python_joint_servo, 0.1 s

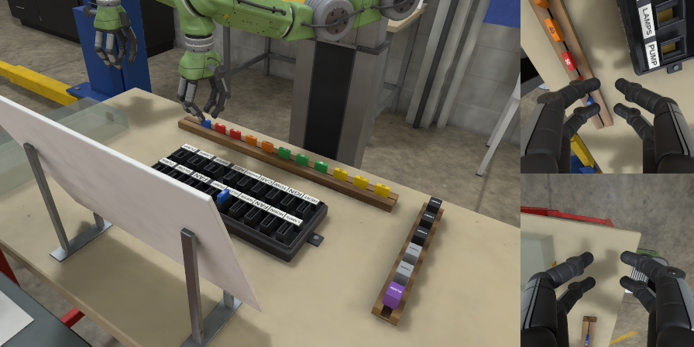R joints 37 -12 69 58 115 154 -112, 414 -451 116, 0 0 -100, -99 -17 0, 32, tips 18 -24 146, 18 24 146, -18 24 146, -18 -24 146. L joints -36 8 57 42 127 137 -37, 481 -89 96, 0 2 -100, 93 -36 -1, 17, tips 18 17 147, 18 -16 146, -18 -16 146, -18 17 146. Torso joints 775. Base. Camera 1112 459 530, -69 -42 -59, -54 84 4
right.servo_j([0.649, -0.208, 1.197, 1.015, 2.011, 2.679, -1.954])
right.gripper.move(0.032)
right.move_thumb(0.018, -0.024, 0.146)
right.move_index(0.018, 0.024, 0.146)
right.move_middle(-0.018, 0.024, 0.146)
right.move_ring(-0.018, -0.024, 0.146)
left.servo_j([-0.627, 0.137, 0.994, 0.731, 2.224, 2.389, -0.647])
left.gripper.move(0.017)
left.move_thumb(0.018, 0.017, 0.147)
left.move_index(0.018, -0.016, 0.146)
left.move_middle(-0.018, -0.016, 0.146)
left.move_ring(-0.018, 0.017, 0.146)
torso.move(0.775)
base.move(0.000, 0.000, 0.000)

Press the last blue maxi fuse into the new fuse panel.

right.servo_j([0.649, -0.208, 1.197, 1.015, 2.011, 2.679, -1.952])
right.gripper.move(0.033)
right.move_index(0.018, 0.025, 0.146)
right.move_middle(-0.018, 0.025, 0.146)
right.move_ring(-0.018, -0.025, 0.146)
left.servo_j([-0.729, 0.144, 0.908, 0.824, 2.233, 2.401, -0.288])
left.move_thumb(0.018, 0.016, 0.146)
left.move_ring(-0.018, 0.016, 0.146)
